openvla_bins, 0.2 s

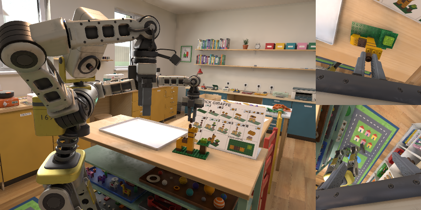R -40 3 602, -4 98 21, 18 21 -96, 110. L 184 78 1158, -4 98 21, 90 13 -42, 15. Base. Camera 514, 4 -98 -21

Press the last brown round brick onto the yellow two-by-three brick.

128 128 128 128 128 128 255 129 133 130 128 128 128 0 128 128 128
